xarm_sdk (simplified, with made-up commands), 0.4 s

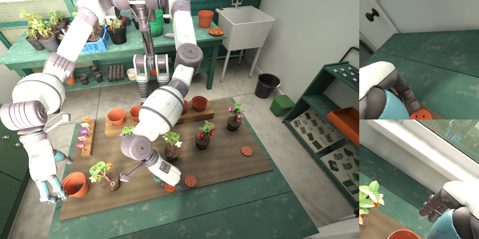R 927 -172 149, 0 0 -100, 97 23 0, 114, tips 21 -10 153, 30 126 155, 5 125 154. L 911 200 29, 0 0 -100, -29 -96 0, 27, tips 21 -27 153, 22 -93 154, 9 -56 78. Base. Camera 1141 252 733, -64 -2 -76, -1 100 -1
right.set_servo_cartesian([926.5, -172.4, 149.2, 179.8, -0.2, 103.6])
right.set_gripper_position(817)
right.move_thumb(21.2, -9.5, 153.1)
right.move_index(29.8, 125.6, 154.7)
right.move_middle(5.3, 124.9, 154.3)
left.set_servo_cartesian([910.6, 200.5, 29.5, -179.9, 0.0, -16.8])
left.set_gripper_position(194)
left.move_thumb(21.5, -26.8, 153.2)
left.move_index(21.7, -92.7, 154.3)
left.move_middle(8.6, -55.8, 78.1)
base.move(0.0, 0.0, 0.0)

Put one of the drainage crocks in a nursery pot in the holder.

right.set_servo_cartesian([927.3, -171.3, 134.1, 179.8, -0.2, 103.1])
right.set_gripper_position(815)
right.move_thumb(21.3, -8.9, 153.1)
right.move_index(29.7, 125.0, 154.8)
right.move_middle(5.4, 124.6, 154.3)
left.set_servo_cartesian([910.7, 200.6, 28.5, -179.8, 0.1, -16.8])
left.set_gripper_position(87)
left.move_thumb(21.7, -35.4, 152.0)
left.move_index(22.8, -83.7, 153.2)
left.move_middle(8.6, -55.8, 78.0)
